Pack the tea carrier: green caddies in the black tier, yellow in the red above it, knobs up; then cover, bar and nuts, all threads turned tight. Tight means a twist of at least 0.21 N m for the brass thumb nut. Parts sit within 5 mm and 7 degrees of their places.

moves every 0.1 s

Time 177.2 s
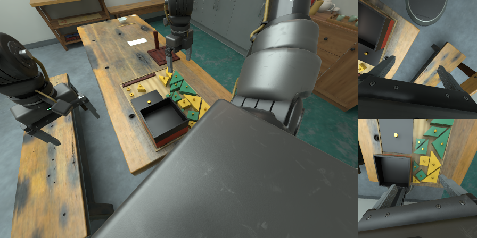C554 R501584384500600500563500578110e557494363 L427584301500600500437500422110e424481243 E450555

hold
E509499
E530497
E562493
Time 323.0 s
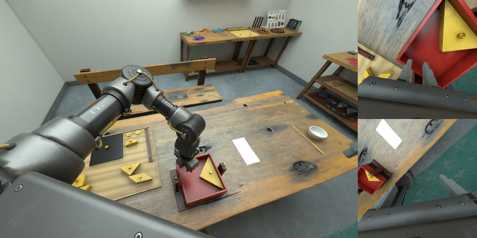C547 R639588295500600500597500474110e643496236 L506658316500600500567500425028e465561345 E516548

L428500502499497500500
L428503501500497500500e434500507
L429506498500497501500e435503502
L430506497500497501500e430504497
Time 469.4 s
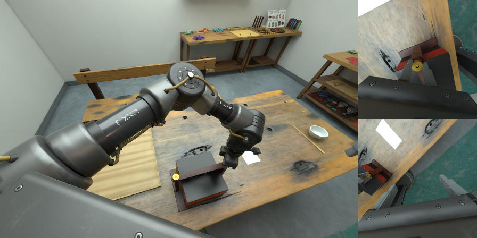C547 R639586295500600500597500474110e642495236 L556650317500600500459500409025e503550326 E516548

L499500500500559500500e500500500
L499500500500560500500e500501501
L499500500500560500500e500501501
L499500500500554500500
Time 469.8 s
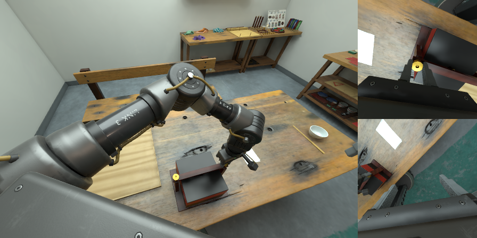C547 R639586295500600500597500474110e642494236 L556650317500600500405500469025e503550326 E516548

L499500500500544500500
L499500500500530500512
L499500500500514500500
hold
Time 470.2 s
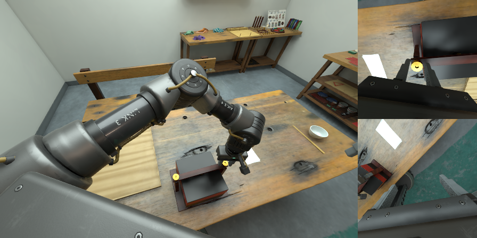C547 R639586295500600500597500474110e642495236 L556650317500600500400500504037e504547325 E516548

hold
L500500500500493500500
L500500500500481500500
L500500500500465500500
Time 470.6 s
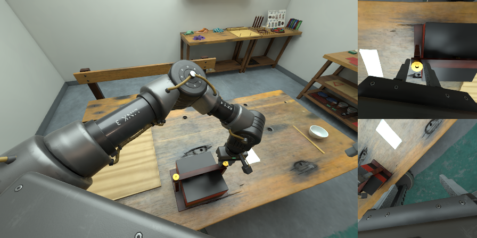C547 R639586295500600500597500474110e642495236 L556650317500600500401500487037e504548325 E516548

L500500500500451500500
L500500500500443500500
L500500500501441500500
L500500500501440500500
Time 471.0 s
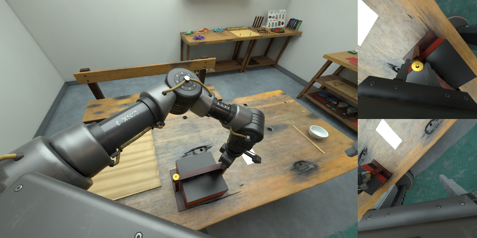C547 R639586295500600500597500474110e642495236 L556650317500600500440500420037e502554327 E516548

L499500499500439500500
L499500500500440500500e498507501
L500500500500439500500e499501500
L500500500500440500500e500499500
